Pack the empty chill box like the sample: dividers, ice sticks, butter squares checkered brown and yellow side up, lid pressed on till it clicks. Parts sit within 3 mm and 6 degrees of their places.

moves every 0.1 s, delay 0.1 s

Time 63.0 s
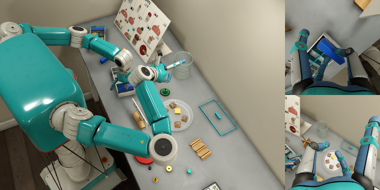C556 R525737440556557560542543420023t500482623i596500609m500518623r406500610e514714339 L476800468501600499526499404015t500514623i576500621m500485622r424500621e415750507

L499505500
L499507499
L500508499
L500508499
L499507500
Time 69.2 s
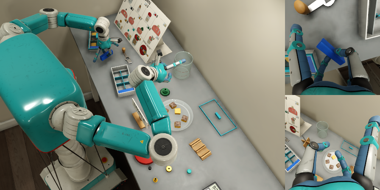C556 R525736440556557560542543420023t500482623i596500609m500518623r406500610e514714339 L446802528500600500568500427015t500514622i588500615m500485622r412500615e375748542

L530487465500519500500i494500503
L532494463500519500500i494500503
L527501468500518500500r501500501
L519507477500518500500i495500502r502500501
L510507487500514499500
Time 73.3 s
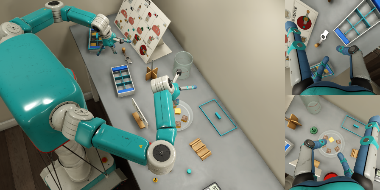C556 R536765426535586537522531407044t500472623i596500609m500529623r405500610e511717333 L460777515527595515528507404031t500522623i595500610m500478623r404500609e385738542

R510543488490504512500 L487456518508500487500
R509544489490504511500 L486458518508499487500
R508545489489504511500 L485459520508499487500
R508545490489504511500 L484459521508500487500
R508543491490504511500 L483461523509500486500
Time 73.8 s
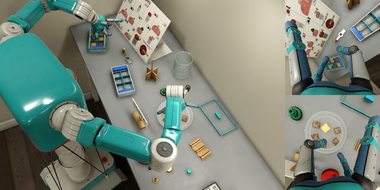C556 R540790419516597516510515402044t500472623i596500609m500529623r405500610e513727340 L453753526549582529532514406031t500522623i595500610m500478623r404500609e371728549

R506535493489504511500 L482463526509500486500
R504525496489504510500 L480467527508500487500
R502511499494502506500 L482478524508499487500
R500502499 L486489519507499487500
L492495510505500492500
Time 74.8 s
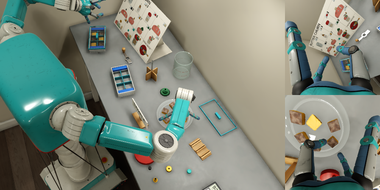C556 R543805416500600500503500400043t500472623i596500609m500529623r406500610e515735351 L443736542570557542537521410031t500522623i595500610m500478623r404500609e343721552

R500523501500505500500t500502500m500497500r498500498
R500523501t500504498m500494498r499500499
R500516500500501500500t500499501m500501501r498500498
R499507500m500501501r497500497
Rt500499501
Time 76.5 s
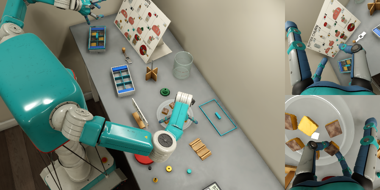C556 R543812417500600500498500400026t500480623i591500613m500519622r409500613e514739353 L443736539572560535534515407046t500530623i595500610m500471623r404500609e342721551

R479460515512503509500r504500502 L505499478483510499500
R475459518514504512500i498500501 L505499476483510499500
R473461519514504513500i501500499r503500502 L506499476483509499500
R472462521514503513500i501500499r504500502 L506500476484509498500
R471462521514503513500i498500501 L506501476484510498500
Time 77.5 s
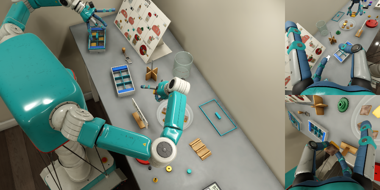C556 R514773440463580547475541412026t500480623i584500618m500519623r417500618e514733344 L451738513577555468498452412046t500530623i595500610m500471623r404500609e345732550

R466470525513503514500 L506503477484509496500
R466471525513502514500 L505504477483509495500
R466473525513502515500 L506505477483509495500
R465474526513502515500 L506505477483509495500
R464476527513502514500 L506505477484508495500
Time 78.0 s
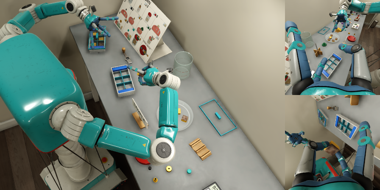C556 R495756454447553566458551425026t500480623i583500618m500519623r417500618e513739348 L454741500573535441480428433046t500530623i595500610m500471623r404500609e349747546

R463479528513502514500 L506506476484508495500
R463481529512501515500 L506506477483508494500
R462484529512501515500 L505505482483507494500
R463488529512501515500 L503504488485507494500
R469493523513501515500m500494497 L500502493491504496500
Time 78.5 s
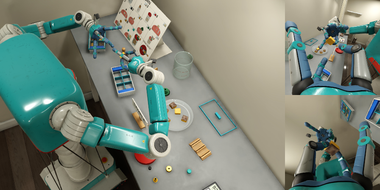C556 R474746471438520576441553438026t500480623i583500618m500519623r417500618e510752358 L458744488565505424464415463046t500530623i595500610m500471623r404500609e356766535

R478497516512501513500 L499500497497501499500
R488499508507500508500 L499499499
R496499503502500503500
hold
hold
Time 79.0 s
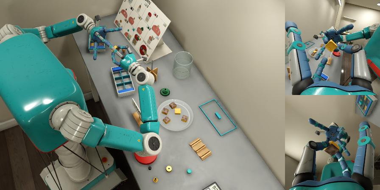C556 R466744477437500578432550446026t500480623i583500618m500519622r417500618e502765366 L458744487563500422461414468046t500530623i595500610m500471623r404500609e357770531

hold
hold
R499499499
hold
R499500499
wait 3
L508499492500501500500t500499500
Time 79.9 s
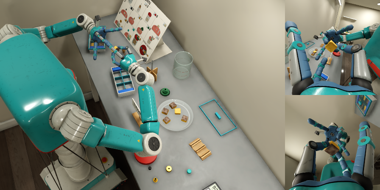C556 R466744477437500578432550446026t500480623i583500618m500519622r417500618e502765366 L458744487563500422461414468046t500530623i595500610m500471623r404500609e357770531

L517499485500502499500
L516498485
L510498488
L505498491
L503499494
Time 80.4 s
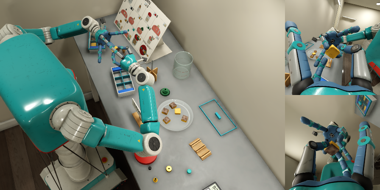C556 R466744477437500578432550446026t500480623i583500618m500519622r417500618e502765366 L464744481562500421460414469045t500529623i595500610m500471623r404500609e364771530

L502499496
hold
hold
hold
Lt500492500i501500499m500506499
Lt500490500
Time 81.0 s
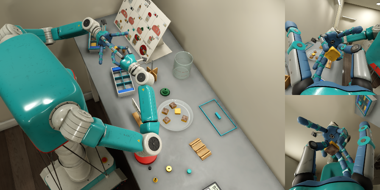C556 R466744477437500578432550446026t500480623i583500618m500519622r417500618e502765366 L465744480562500421460414469045t500529623i595500610m500471623r404500609e366771530

Lt500495500m500506500
Lt500496500m500505500
R499498499 Li502500498m500504500
Lt500499500m500501500
Lt500497498i500500499m500504498r502500502
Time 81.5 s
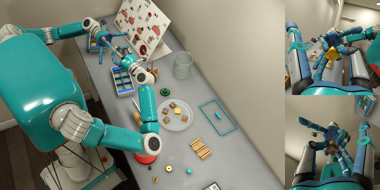C556 R466744477437500578432550446026t500480623i583500618m500519622r417500618e502765366 L465744480562500421460414469029t500520623i594500610m500478623r404500609e366771530

Li499500501m500504498r504500503
Lt500496498i498500501m500505498r504500504
Lt500496499i499500501m500504499r504500503
Lr505500503
Li497500502r504500503
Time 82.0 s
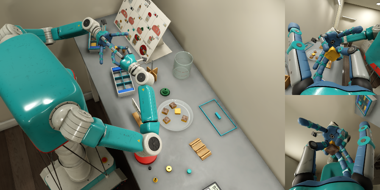C556 R466744477437500578432550446026t500480623i583500618m500519622r417500618e502765366 L465744480562500421460414469027t500520623i592500612m500479622r408500612e366771530

Lt500497499i499500501r504500503
Rt500502499m500497499 Lt500496499i499500501m500506498r503500502
Rt500501500m500499500 Li498500502r504500503
Rt500498500m500502500 Li499500501r504500502
Rt500497500m500503500 Li499500501r503500502
Rt500496500m500504500
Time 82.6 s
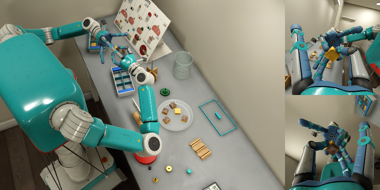C556 R466744477437500578432550446029t500478623i583500618m500521623r417500618e502765366 L465744480562500421460414469027t500519623i589500614m500480623r416500617e366771530

Rt500494500i504500498m500507500r496500498
Rt500495500i508500494r491500495
Ri509500494m500505500r490500493
Rt500498500i505500496r492500494
Ri505500496r496500496
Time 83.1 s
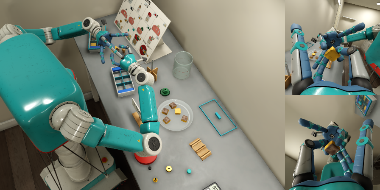C556 R466744477437500578432550446043t500472623i590500614m500528623r409500613e502765366 L465744480562500421460414469027t500519623i589500615m500480623r417500618e366771530

R501499497
R505499493
R510499485i503500497 L498499501
R516498476i503500497 L495499505
R520496475499501496500i503500497 L495503507503500503500
R520493482496504490500 L498512505509500508500
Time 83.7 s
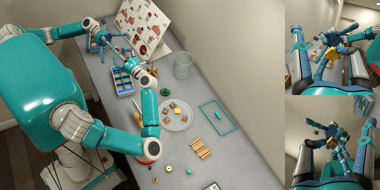C556 R471744471438500578432550446044t500471623i592500613m500528623r409500613e502765360 L464744481562499421460414469027t500519623i589500615m500480623r417500618e365771530

R519491488493506486500 L500519504513500512500
R518491489492507485500 L501521503514500513500
R517492489492507485500 L501521501514500513500
R518493488492507485500 L501521501514499513500
R518493488493507485500 L500521501514499513500
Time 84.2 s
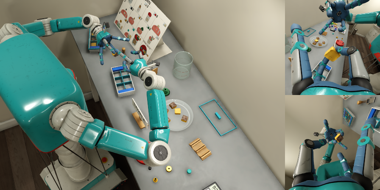C556 R482742463449524583440559446044t500471623i591500613m500528623r409500613e510747349 L464755483559529425477416450027t500519623i589500615m500480623r417500618e365760538

R517493489493507485500 L500521500514499513500
R518493489493507485500 L501521500514499512500
R518493488493508485500 L501521500514499512500
R518495488493508485500 L501521500514499513500
R518495489494507485500 L501521499514499513500
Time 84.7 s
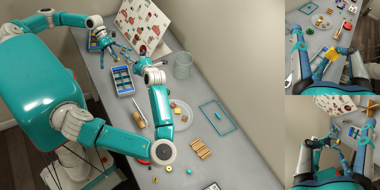C556 R493739457471547583451567445044t500471623i591500613m500528623r409500613e514729342 L465768485550560438498429429027t500519623i589500615m500480623r417500618e372749542

R518494489494507485500 L501522499514499512500
R518495489494508485500 L500522500515499512500
R518496489494508485500 L500522500515499512500
R518496488494508484500 L501522499514499512500
R518496488494508484500 L501522498514498512500
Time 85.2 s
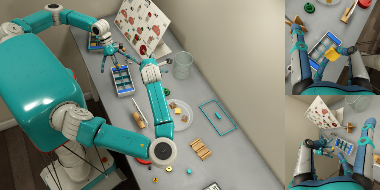C556 R505738451499561579463573443044t500471623i591500613m500528623r409500613e513719338 L465782486533585459514452413027t500519623i589500615m500480623r417500618e384742541

R518496489495507485500e498486497 L500522498514498512500
R518496489495507485500 L500522499515499512500
R518497489495508484500 L501522499515499512500
R518498489495508484500 L501518498515498512500
R518499488495508484500 L500515498515498512500
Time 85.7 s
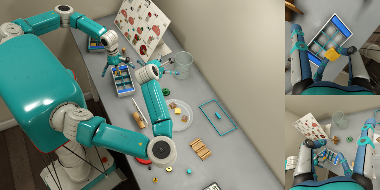C556 R516736445529564571477577440044t500471623i591500613m500528623r409500613e513712336 L465795486513598484524482405027t500519623i589500615m500480623r417500618e398739533

R516499490495508484500 L500509499511499508500
R512499492496508484500 L500503499505500504500
R506499496497506488500 L499499500501500501500
Lt500495498r501500500
hold
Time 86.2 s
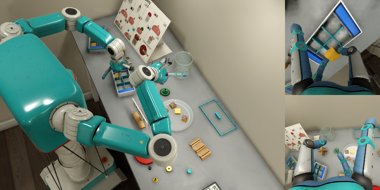C556 R525737440555558560491576436044t500471623i591500613m500528623r409500613e513713338 L465800486500600500527500404027t500519623i589500615m500480623r417500618e407738527

hold
L499507499
L499515499501500500500
L499517500
L499513499
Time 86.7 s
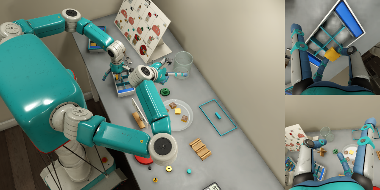C556 R525737440556558560491576435044t500471623i591500613m500528623r409500613e513713339 L465805486500600501527501404026t500519623i589500615m500479623r418500618e407740526

L499507499
hold
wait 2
Lt500498499m500502499r499500500
Lt500510503i502500498m500489504r495500498
Lt500531506i504500497m500473505r492500495
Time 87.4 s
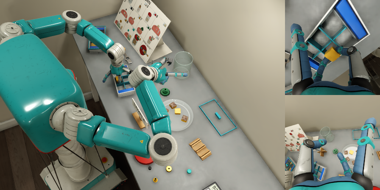C556 R525737440556558560491576435044t500471623i591500613m500528623r409500613e513713339 L465807486500600501527501404027t500519623i589500615m500479623r417500618e406741525

Lt500543503m500457502r490500492
Lt500538498m500458497r492500493
Lt500525495i503500497m500471495r491500493
Lt500514496i503500497m500485496
Li503500497r495500496
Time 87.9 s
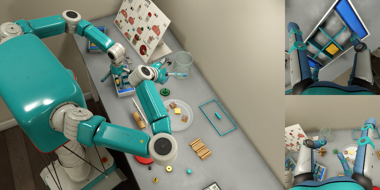C556 R525737440556558560491576435044t500471623i591500613m500528623r409500613e513713339 L465807486500600501527501404123t500568625i592500612m500431624r406500611e406741525

Lt500505498i506500495
hold
Lt500501500i503500497
Li502500498
Lt500499500
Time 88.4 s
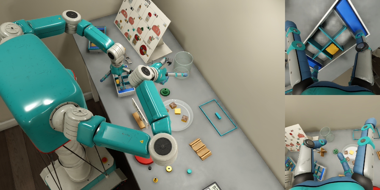C556 R525737440556558560491576435044t500471623i591500613m500528623r409500613e513713339 L465807486500600501527501404126t500574623i595500610m500428623r404500609e406741525

Lt500499500i503500497
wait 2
Li502500498
hold
R504502496498500502500 L500494500t500491500m500508500
R514508491493500506500 L500486500t500488500m500512500
R522518488490500510500 L497474504502500497500t500489500
R524529487489501511500 L494463512504500492500t500491499m500510499
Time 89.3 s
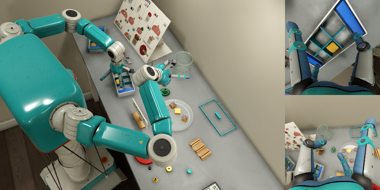C556 R529740438552565555486570430044t500471623i591500613m500528623r409500613e513712337 L465803487500600501527501404113t500563624i594500611m500437624r404500609e407740526

R523537488489501511500 L491457519506500489500t500493499m500510499
R521541489489500511500 L489456521507500488500t500494500m500511500
R519542490489500511500 L490456521507500488500t500495500m500512500
R518543490488501511500 L489457523507500488500t500494500m500512500
R516543491488501511500 L489458525508500488500t500493500m500512500
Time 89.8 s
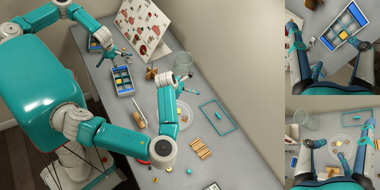C556 R541762432536585539473550418044t500471623i591500613m500528623r409500613e513717338 L461780497522597513528507404088t500553623i594500611m500452623r404500609e397727537

R515543492489500510500 L488460526508500488500t500492500m500512500
R515544493489500510500 L487461526507500489500t500492500m500512500
R514545493489501511500 L487461527507500489500t500492500m500511500
R513545494489501511500 L487462528507500488500t500489500m500505500
R512545494489501510500 L487464530507500488500t500488500m500504500
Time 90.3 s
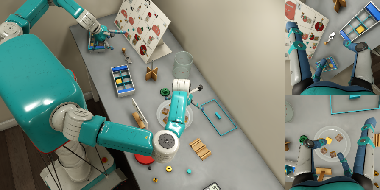C556 R548788427517597519464524410044t500471623i591500613m500528623r409500613e516726347 L455758512543587526530513406060t500541623i594500611m500469623r404500609e381715547

R510540495489501510500 L486466531507500488500m500501500
R508531496489501510500 L485467533507500488500t500498499i501500499m500508498r501500500
R505518498491500508500 L484469535507500488500t500497500i502500498m500501500r499500499
R501506499496500504500 L483473537507500488500t500497499m500504499r499500499
L484480534507500488500t500494499i500500499m500504499r501500500
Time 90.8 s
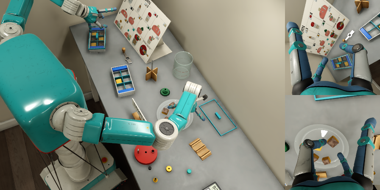C556 R552805425500600500461500408044t500471623i591500613m500528623r409500613e516735363 L447741531561571536533519408045t500531623i593500611m500473623r406500611e358707552

L487488528507500488500t500500501i503500497m500499500r498500498
L492495518506500491500t500500501m500497501r497500497
Li503500497r496500496
Li503500497r498500498
Lr498500498
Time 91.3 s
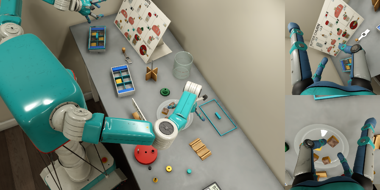C556 R552805425500600500461500408044t500471623i591500613m500528623r409500613e516735364 L443736542570557542536522409044t500529623i592500612m500472623r407500612e340706551

Lr498500498
R500505500 Lr496500496
R501518499500501500500
R500523499500502500500
R500519499
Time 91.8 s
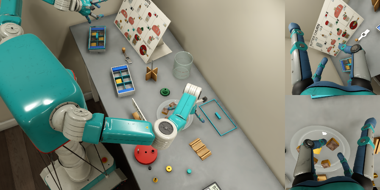C556 R553811425500600500460500408044t500471623i591500613m500528623r409500613e516737365 L443736541570558542536522409044t500529623i591500613m500472623r408500612e341706551

R499511500
R499503499
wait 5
R500498500
hold
hold
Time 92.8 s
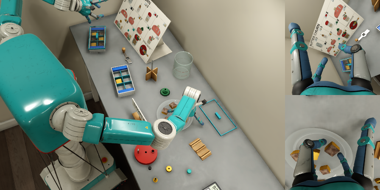C556 R553815425500600500460500409044t500471623i591500613m500528623r409500613e515740366 L443736541570558542536522409044t500529623i591500613m500472623r408500612e341706551

hold
Rt500508500i505500496m500492500r495500496 Lt500501500m500499500
Rt500502500m500498500
Rt500504499i502500498m500493498r498500498
Rt500505500i503500497m500496500r497500498 Lm500499500
Rt500504500i502500498
Rt500504500m500498501
